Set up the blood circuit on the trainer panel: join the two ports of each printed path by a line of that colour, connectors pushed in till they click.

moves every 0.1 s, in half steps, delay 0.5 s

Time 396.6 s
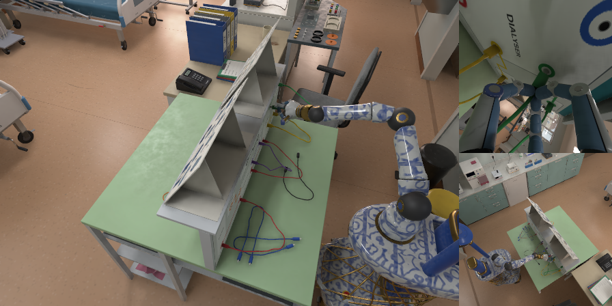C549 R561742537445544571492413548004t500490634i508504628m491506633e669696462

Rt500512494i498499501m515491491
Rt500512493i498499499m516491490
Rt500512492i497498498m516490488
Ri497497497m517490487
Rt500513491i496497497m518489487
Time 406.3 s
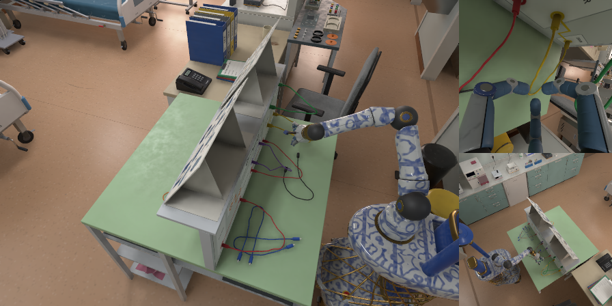C549 R585765508491575566558450565022t500481633i517510633m483510632e667691459

R503558490490526505500e466502494
R499558495491520504500e425452443
R497546501494518506500e411436419
R499524506499512506500e441464443
Re477488477
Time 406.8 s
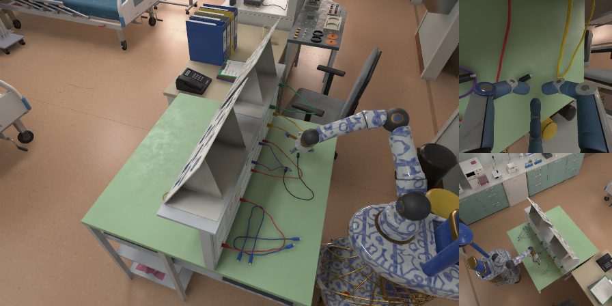C549 R591779500506584553586469540022t500481633i517510633m483510632e663696462

hold
hold
R500500500500500500500
R501502503
R501506503
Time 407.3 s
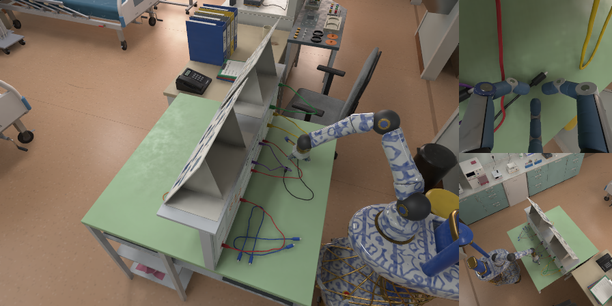C549 R591793499510588546594476525022t500481633i517510633m483510632e647689451

R502510504499500502500
R501510505
R501508505
R500508504
R501510503
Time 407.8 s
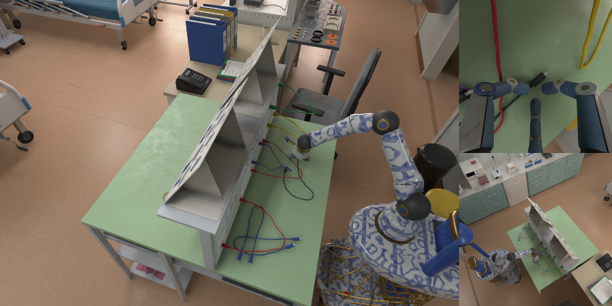C549 R591793499510588546594476524022t500481633i517510633m483510632e646689450

R501510503e494502499
R501508503e491500495
R500504500e495500497
R502504501e498500499
R502504501498500499500e497502501
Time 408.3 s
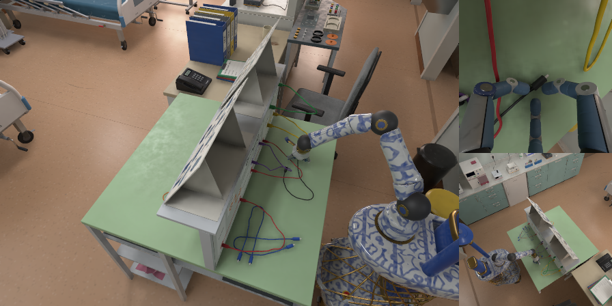C549 R591796500510589545594477524022t500481633i517510633m483510632e646690452

R500504500
R498504499
R500506500
R500506500
R500498500
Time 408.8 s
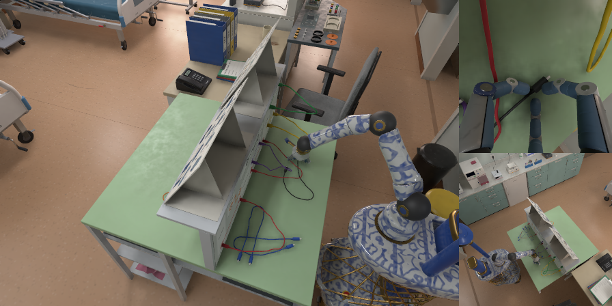C549 R592798501510589545594477524022t500481633i517510633m483510632e645691451

Ri499499500
hold
hold
hold
hold
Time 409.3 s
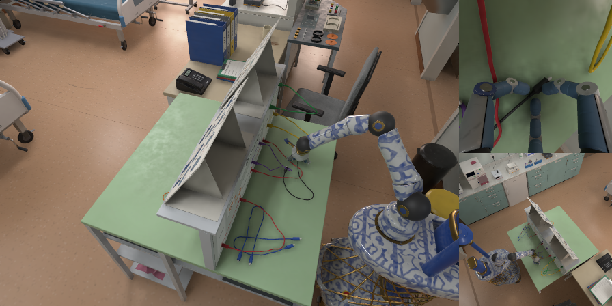C549 R592799501510589545594477524023t500481633i517510632m483510632e644691452

R501502498t500503500i498499500m502499500
R500504500t500505500i496498500m504498500
R500506500
R500508500t500504500i496498500m504498500
Rt500504500m504498500
R500508500497500501500t500504500m504498500
Rt500499500m504497500
Rm504497500
Rm499500500
